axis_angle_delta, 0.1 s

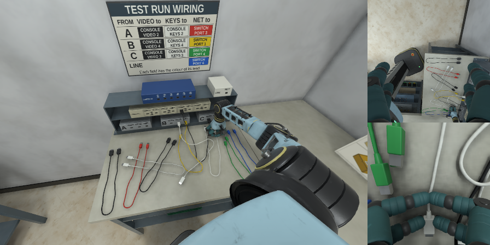R 419 -543 -9, -3 1 -100, 48 88 0, 0, tips 19 -5 109, 19 6 109, -19 13 107, -19 -13 107. L 500 277 574, 0 0 -100, 91 -43 0, 112, tips 19 66 131, 19 -66 131, -19 -66 131, -19 66 131. Base. Head -38 45. Camera 117 -51 647, 56 -44 -71, -62 -79 0

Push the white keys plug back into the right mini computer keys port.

right position: 0.0 0.0 1.1; rotation: 0.54 0.82 0.19 0.1; thumb: 0.0 1.2 -1.1; index: 0.0 -1.8 -1.7; middle: 0.0 -1.6 -1.3; ring: 0.0 1.6 -1.3
left position: 0.0 -0.1 0.0
